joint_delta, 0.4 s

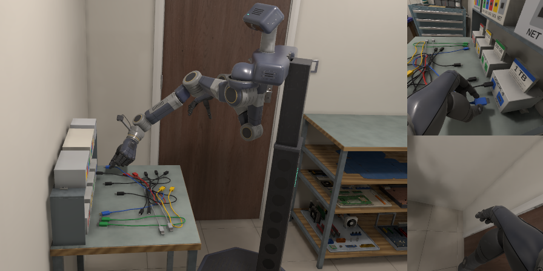R joints 27 5 -3 128 14 -99 -17, 390 -280 133, 0 0 -100, 100 0 0, 96, tips 15 -12 123, 21 106 124, 4 106 125, -13 107 122, -28 104 102. L joints -33 81 130 58 4 47 -15, 590 320 46, 54 36 -76, 56 -83 0, 5, tips 14 -33 125, 16 -60 126, 7 -45 63, -10 -43 56, -22 -42 51. Torso joints 659. Base. Camera -224 1760 834, 26 -90 -36, -95 -30 8

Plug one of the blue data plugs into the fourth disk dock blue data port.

R501491500497500511496500 L537480495440494517499495t503490498i502511496m500500501r500500500l500500500 T505 B500500500
